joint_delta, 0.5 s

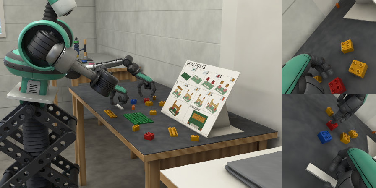R joints 64 -9 -91 86 18 -86 81, 383 222 12, 0 -1 -100, 97 24 0, 13, tips 17 27 106, 17 67 108, 7 44 74, -9 40 66, -21 39 59. L joints 23 47 -14 105 40 -67 15, 547 312 45, 0 0 -100, -99 10 0, 39, tips 15 -20 124, 24 -74 125, 6 -74 125, -10 -40 67, -21 -39 60. Torso joints 205. Base. Camera 227 -1587 499, 15 96 -23, 99 -15 0

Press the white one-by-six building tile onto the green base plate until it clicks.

R492501492489493516499501t500500500i499500499m500500499r500500500l500500500 L500500500500500500500499t500500500i500500500m500501500r500500500l500500500
